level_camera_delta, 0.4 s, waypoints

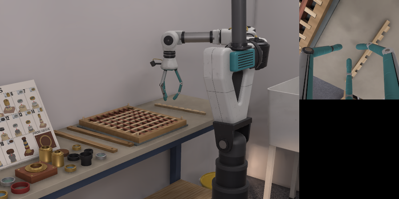R 97 606 2274, 0 100 0, 58 0 82, 42, tips 0 -27 200, 24 14 200, -24 13 200. Base. Camera 689, 0 26 97, 100 0 0

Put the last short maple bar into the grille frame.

R557534564500496499499t500500500i500500500m500500500 B500500500
